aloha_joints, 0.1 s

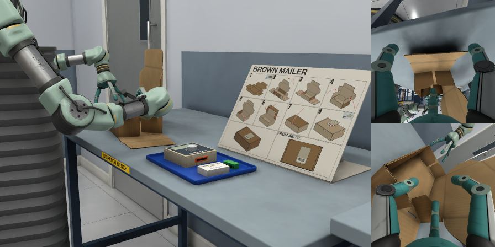R joints 28 16 -29 79 124 -85 10, 475 26 900, -6 97 -24, 88 16 45, 71, tips 0 -42 146, 43 25 147, -31 25 146. L joints 13 57 -8 94 112 -103 -104, 432 414 869, 17 -40 -90, 82 56 -10, 142, tips 0 82 146, 71 -41 146, -71 -41 147. Torso joints 423. Base. Camera 188 -1342 1125, 32 93 -20, 95 -32 0
[0.233, 0.990, -0.142, 1.643, 1.956, -1.800, -1.810, 1.00, 0.000, 0.082, 0.146, 0.071, -0.041, 0.146, -0.071, -0.041, 0.147, 0.485, 0.285, -0.503, 1.387, 2.168, -1.491, 0.177, 0.50, 0.000, -0.042, 0.146, 0.043, 0.025, 0.147, -0.031, 0.025, 0.146, 0.423, 0.000, 0.000, 0.000]

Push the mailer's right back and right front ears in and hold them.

[0.445, 0.939, -0.392, 1.729, 1.771, -1.946, -1.337, 1.00, 0.000, 0.082, 0.146, 0.070, -0.041, 0.147, -0.070, -0.041, 0.146, 0.482, 0.275, -0.503, 1.333, 2.180, -1.510, 0.148, 0.58, 0.000, -0.050, 0.146, 0.043, 0.025, 0.147, -0.042, 0.025, 0.147, 0.424, 0.000, 0.000, 0.000]
